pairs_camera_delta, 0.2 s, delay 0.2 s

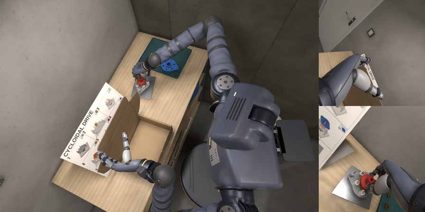R -111 -162 1275, 7 39 92, -98 -16 15, 8, tips 15 31 124, 15 64 125, 7 45 63, -10 43 56, -22 41 51. L -170 141 781, -50 -74 44, 78 -61 -13, 96, tips 15 12 123, 21 -106 124, 4 -106 125, -13 -107 122, -28 -104 102. Base. Camera 1198, -11 -39 -91

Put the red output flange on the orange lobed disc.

R: position x=+1 y=+2 z=+5 grip=-2 thumb thumb_x=+0 thumb_y=-1 thumb_z=+0 index index_x=+0 index_y=+0 index_z=+0 middle middle_x=+0 middle_y=+0 middle_z=+0 ring ring_x=+0 ring_y=+0 ring_z=+0 little little_x=+1 little_y=-1 little_z=+1 | L: position x=+0 y=+0 z=+0 | base forward=+0 left=+0 turn_left=+0.0
